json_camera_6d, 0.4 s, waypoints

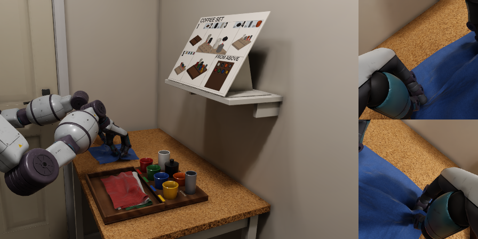R -298 161 1433, -5 97 25, 82 -11 56, 0, tips 24 63 147, 30 82 154, 6 79 154. L -391 116 1588, -4 97 25, -90 7 -42, 0, tips 17 -63 148, 31 -63 153, 5 -74 152. Base. Camera 570, 4 -97 -26
{"right": {"position": [-0.298, 0.161, 1.433], "rotation": [-0.570, -0.234, 0.788, 0.821, -0.106, 0.562], "gripper": 0.000, "thumb": [0.024, 0.063, 0.147], "index": [0.030, 0.082, 0.154], "middle": [0.006, 0.079, 0.154]}, "left": {"position": [-0.391, 0.116, 1.588], "rotation": [0.426, 0.245, -0.871, -0.904, 0.074, -0.422], "gripper": 0.000, "thumb": [0.017, -0.063, 0.148], "index": [0.031, -0.063, 0.153], "middle": [0.005, -0.074, 0.152]}, "base": [0.000, 0.000, 0.000]}

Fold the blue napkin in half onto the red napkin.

{"right": {"position": [-0.299, 0.149, 1.429], "rotation": [-0.569, -0.234, 0.788, 0.821, -0.106, 0.562], "gripper": 0.000, "thumb": [0.024, 0.074, 0.142], "index": [0.030, 0.066, 0.149], "middle": [0.006, 0.072, 0.151]}, "left": {"position": [-0.391, 0.104, 1.585], "rotation": [0.426, 0.245, -0.871, -0.904, 0.072, -0.422], "gripper": 0.000, "thumb": [0.025, -0.079, 0.141], "index": [0.029, -0.048, 0.146], "middle": [0.006, -0.069, 0.151]}, "base": [0.000, 0.000, 0.000]}
